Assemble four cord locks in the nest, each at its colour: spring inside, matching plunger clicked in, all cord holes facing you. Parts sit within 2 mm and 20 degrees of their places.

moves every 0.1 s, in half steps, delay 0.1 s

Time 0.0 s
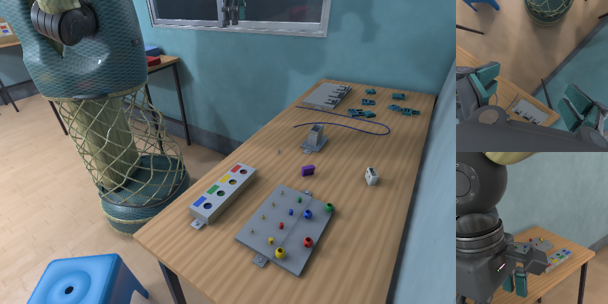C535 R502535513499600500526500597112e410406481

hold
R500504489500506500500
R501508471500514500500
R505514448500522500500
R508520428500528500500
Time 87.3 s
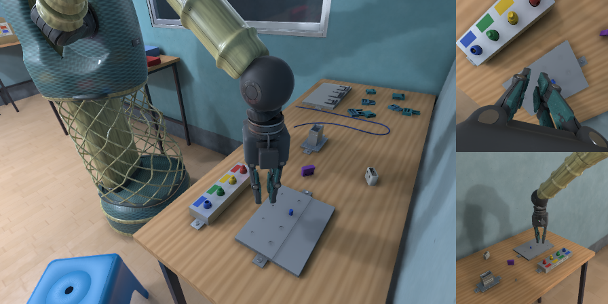C535 R512594348499600500600501499017e436466414

R552516479499534498500
R541526484500530500500
R528532489500524500500
R515536494499516498500
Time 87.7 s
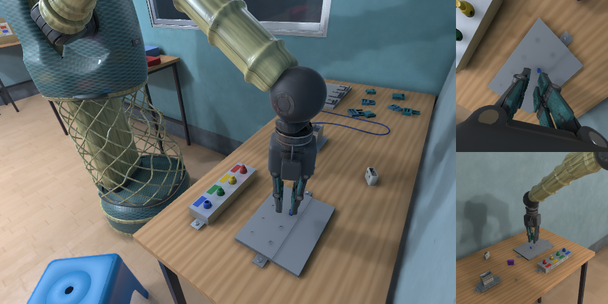C535 R522599344498600500597502475017e444479414

R507534497
R503520501
hold
hold
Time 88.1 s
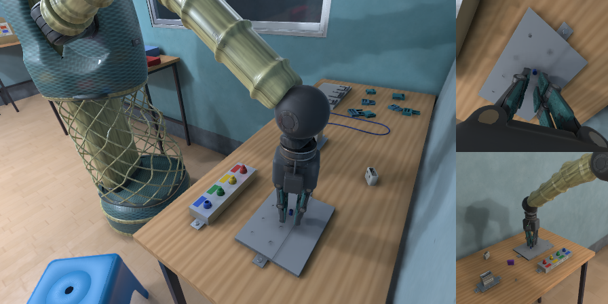C535 R524605344499600500596501470017e447486414

R498496501
hold
hold
hold
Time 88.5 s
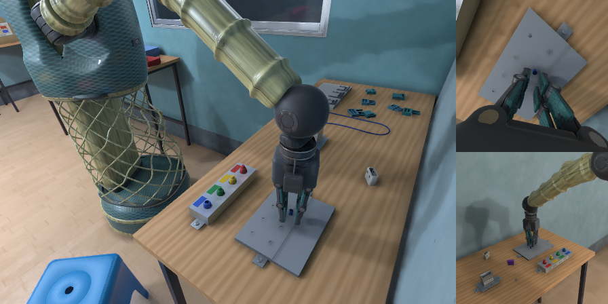C535 R524605344499600500596501471017e447486414

R498498501
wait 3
R501504502
R501510502
R501512502
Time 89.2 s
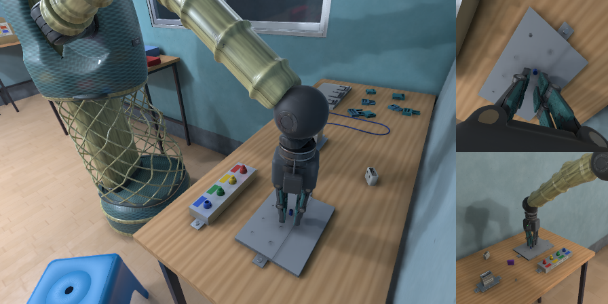C535 R523605344499600500596501471017e447486414

R500508500
R500502500
R501500502
R501500502498500501483
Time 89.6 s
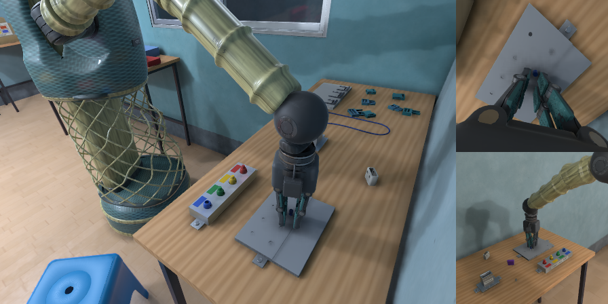C535 R524607343499600500596501471017e447488414

hold
R499498503500500500500
hold
hold
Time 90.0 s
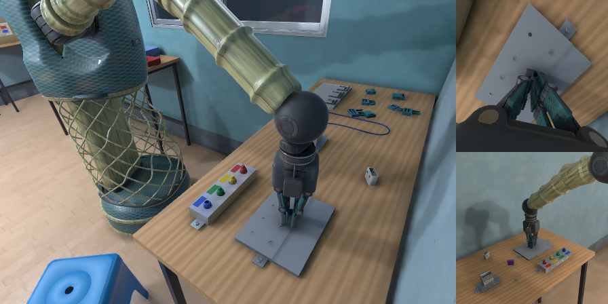C535 R524607344499600500596501471007e448488414

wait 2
R500482500
R498464501500498500500
R494452502500490500500
R491452504500478500500
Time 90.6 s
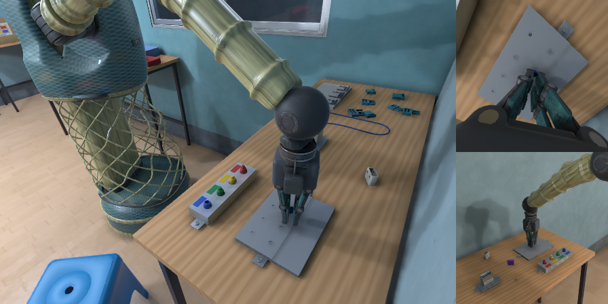C535 R524604343499600500596501471007e447485414

R484460502500470500500
R475472503500464500500
R467482505500462500500
R462488507501462502500
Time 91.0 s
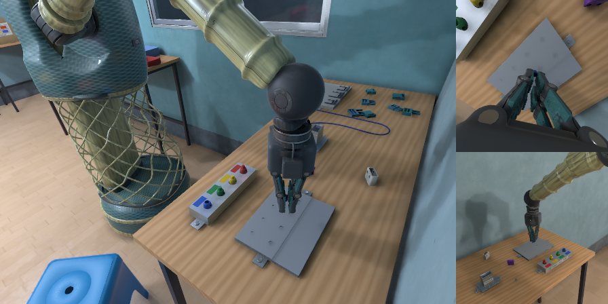C535 R520596344500600499600500492007e442476413

R460494508501464502500
R460498508500464500500
R458500508500462500500
R458498508500462500500
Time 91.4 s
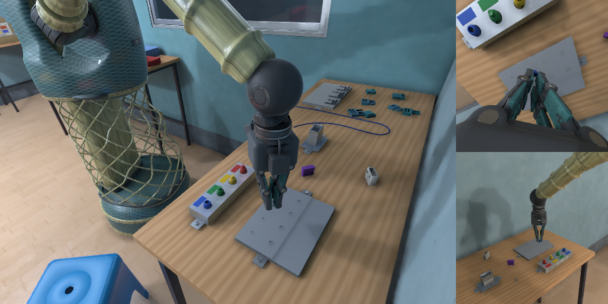C535 R511594345500600499598501520007e435469410

R460498508500462500500
R458498508501462502500
R459498510501464502500
R459498510500464500500
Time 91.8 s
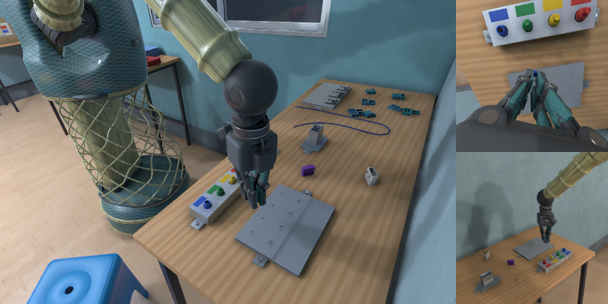C535 R502594346499600500588501547007e427463406

R459498510500462500500e454482477
R458498508500462500500
R457500511501462502500
R457500511501464502500
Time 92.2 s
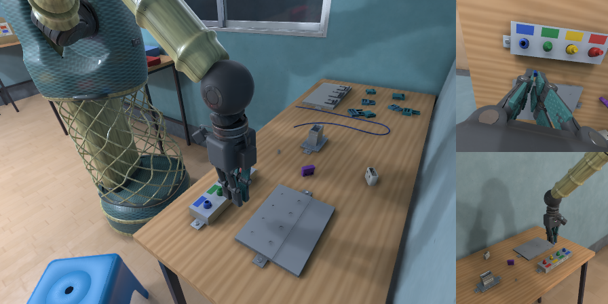C535 R493594348500600500571500570007e418459402

R461500511500464500500
R463504510500464500500
R471508509500468500500
R480512508500474500500
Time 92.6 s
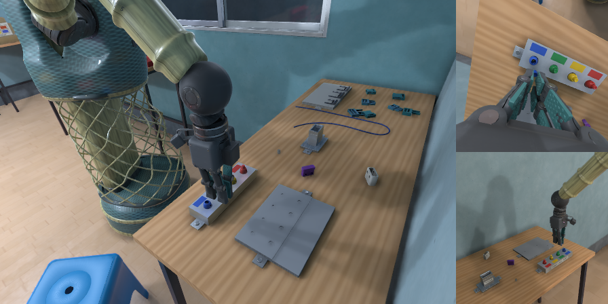C535 R484595350499600500549500587007e409456398

R489512504500484500500
R494512502498492501500
hold
hold
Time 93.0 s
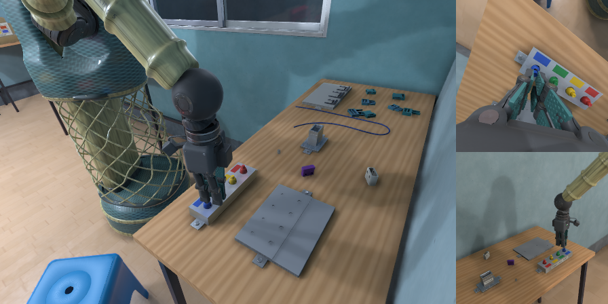C535 R481598351499600500537501593007e407457396

R501498502
hold
hold
hold
R501498502
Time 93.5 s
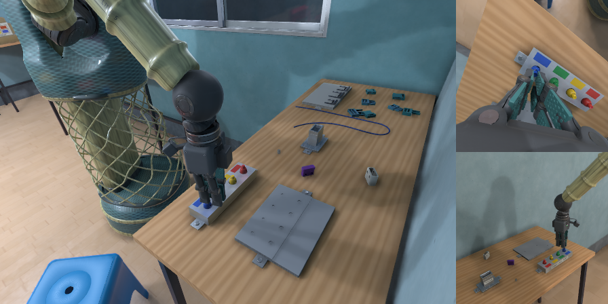C535 R481598351499600499537501593007e407457397

hold
R501498502
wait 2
R501504502
R501508502
R499510503
R499508503
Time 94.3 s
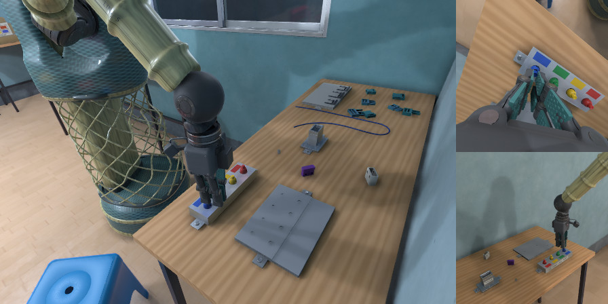C535 R482599351499600499537501593007e408457396

R501506502
R501504502
hold
hold
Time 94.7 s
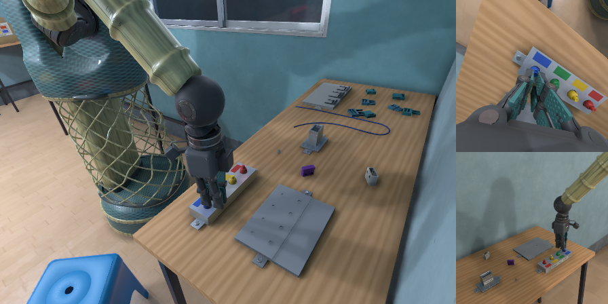C535 R482601352499600499537501593007e408458396

R500502500
R500506500
R500512500
R500516500500500500500
R500518500
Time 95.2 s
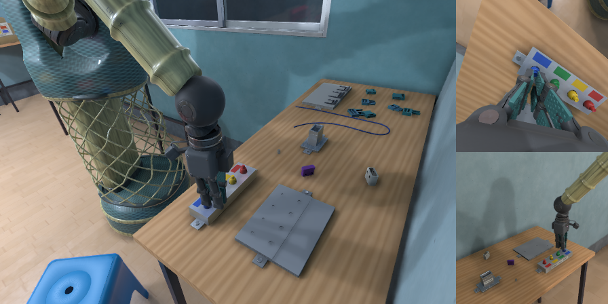C535 R482601352499600499537501593007e409459396

hold
hold
R498510501
R498502501
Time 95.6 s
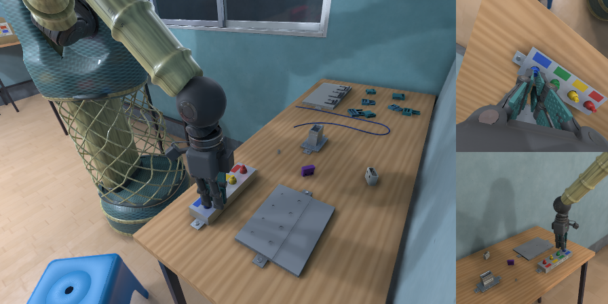C535 R482601352498600499536501593007e409459396

hold
hold
R500502500500500500510
hold
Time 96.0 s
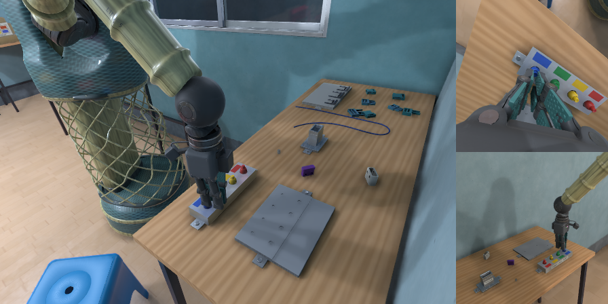C535 R482601352499600500537501593007e409459396

hold
hold
hold
hold
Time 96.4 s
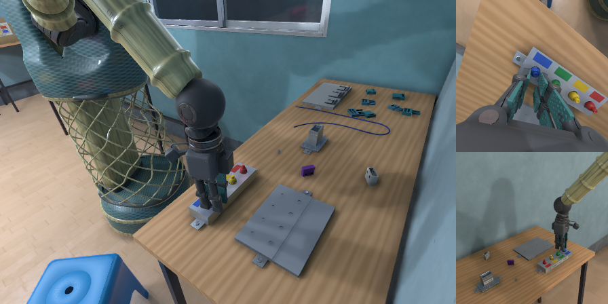C535 R482602351499600500537501593017e409459396

hold
R501480502
R499462503
R492444507e472468505
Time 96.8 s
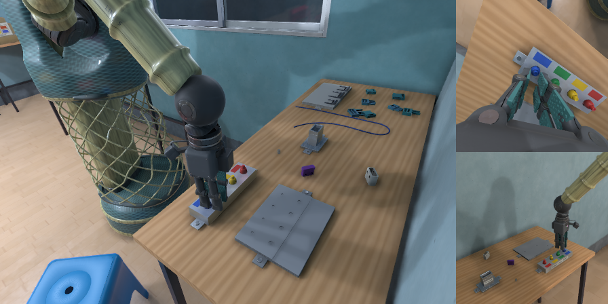C535 R482599351499600500537501593017e408458396

R484438515500500500532e464458508
R467436526
R449442540
R434452550
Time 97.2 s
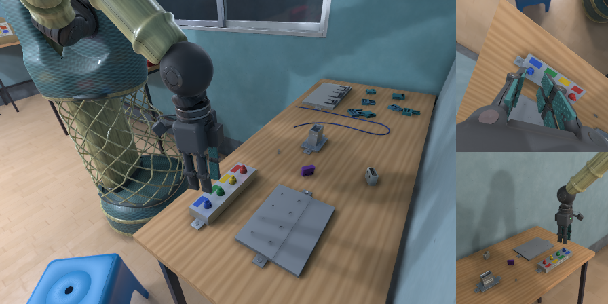C535 R476586355499600500537501593043e401448399

R429462554
R443478545
R459488532
R479496517
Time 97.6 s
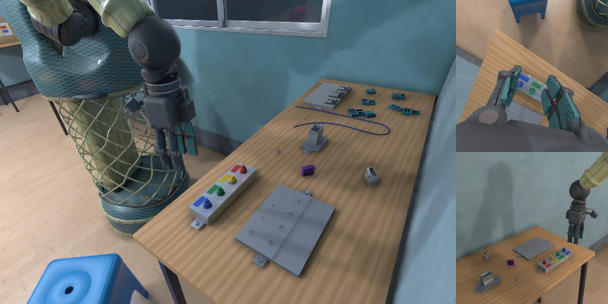C535 R463579366500600499537501593049e390435405

hold
hold
R501500502
hold
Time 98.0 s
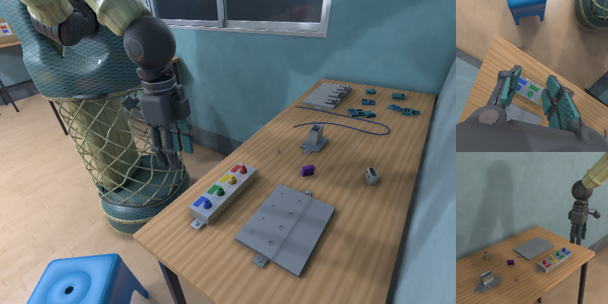C535 R462579367499600500537501593049e389433406

hold
hold
hold
hold
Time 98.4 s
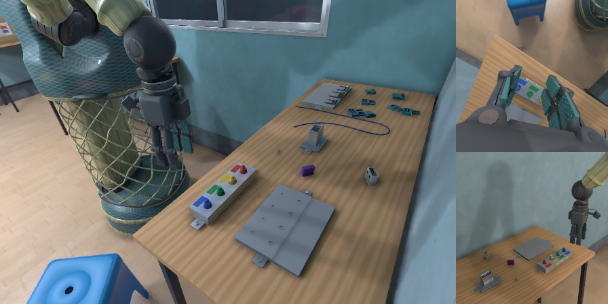C535 R462579367499600500537501593049e389434406

hold
hold
hold
hold
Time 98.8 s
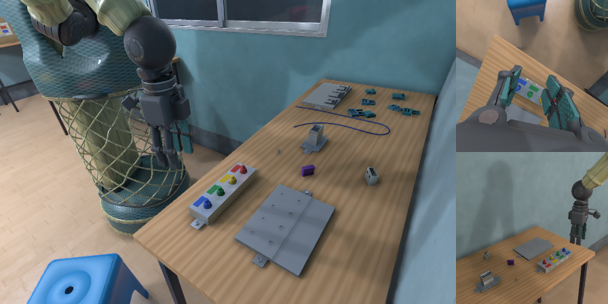C535 R462579367499600500537501593049e389434406

done
